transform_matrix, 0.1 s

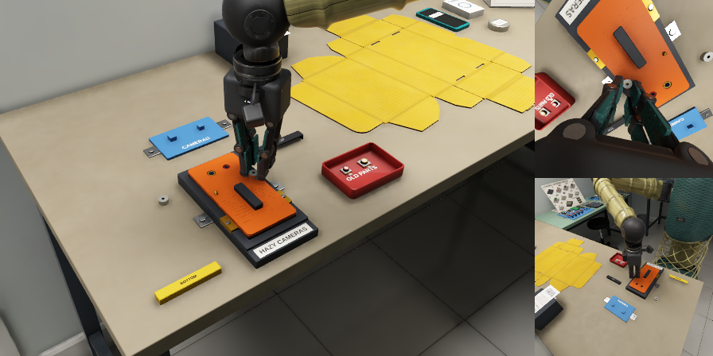R 758 36 48, 0 0 -100, 75 66 0, 14. Base. Camera 205 328 536, 67 -37 -64, -48 -88 1
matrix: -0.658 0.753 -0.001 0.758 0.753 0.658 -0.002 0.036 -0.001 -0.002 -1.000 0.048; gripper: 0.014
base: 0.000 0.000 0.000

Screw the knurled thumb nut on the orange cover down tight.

matrix: -0.261 0.965 -0.002 0.751 0.965 0.261 -0.001 0.034 0.000 -0.002 -1.000 0.048; gripper: 0.009
